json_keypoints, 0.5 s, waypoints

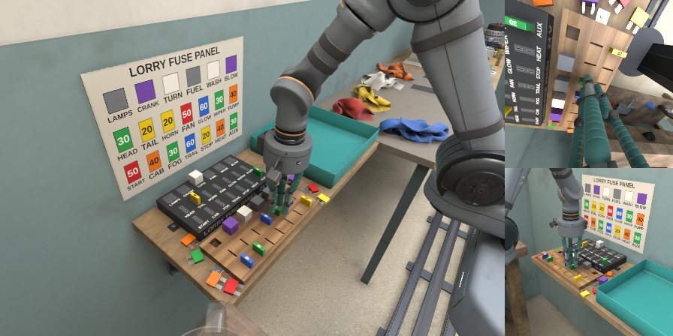R 520 93 50, 0 1 -100, -49 -87 -1, 21. Base. Camera 265 519 542, 50 -62 -61, -76 -65 3
{"arm": {"points": [519.6, 92.1, 169.5, 530.1, 110.8, 49.7, 510.1, 75.1, 49.3]}, "base": [0.0, 0.0, 0.000]}

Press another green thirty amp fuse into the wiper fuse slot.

{"arm": {"points": [519.7, 92.2, 160.6, 526.9, 104.9, 40.7, 513.7, 81.3, 40.5]}, "base": [0.0, -0.2, 0.000]}
